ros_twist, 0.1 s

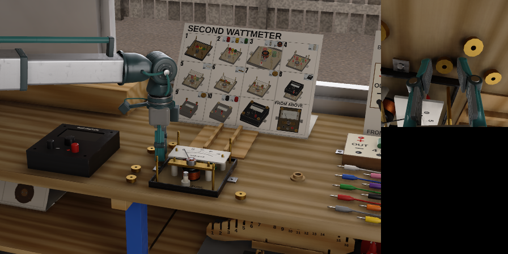R 742 527 20, 0 0 -100, -17 99 0, 37. Base. Camera 1167 -916 702, -22 90 -38, 97 24 1

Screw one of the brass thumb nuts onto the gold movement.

twist: {linear: {x: 0.000, y: 0.000, z: 0.000}, angular: {x: 0.02, y: 0.04, z: 0.00}}
gripper: {position: 0.037}
cmd_vel: {linear: {x: 0.000, y: 0.000}, angular: {z: 0.00}}
